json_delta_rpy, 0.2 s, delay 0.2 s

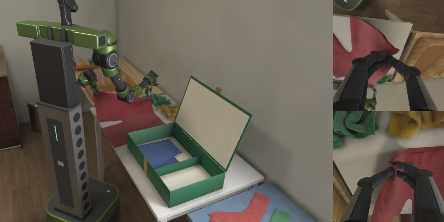R 663 -239 111, 1 0 -100, -63 -78 0, 0, tips 0 4 141, 12 21 145, -12 21 145. L 393 89 199, 34 -5 -94, 60 78 17, 0, tips 0 3 145, 12 -11 147, -12 -11 146. Base. Camera -1361 -1184 1185, 82 31 -47, 38 -92 5

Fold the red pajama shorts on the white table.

{"right": {"position": {"x": -1.4, "y": -1.7, "z": 0.6}, "rotation": {"roll": 0.1, "pitch": -0.1, "yaw": 0.0}}, "left": {"position": {"x": -1.5, "y": -1.8, "z": 0.8}, "rotation": {"roll": 0.1, "pitch": -0.1, "yaw": 0.0}}, "base": {"forward": -26.4, "left": -33.5, "turn_left": 0.1}}
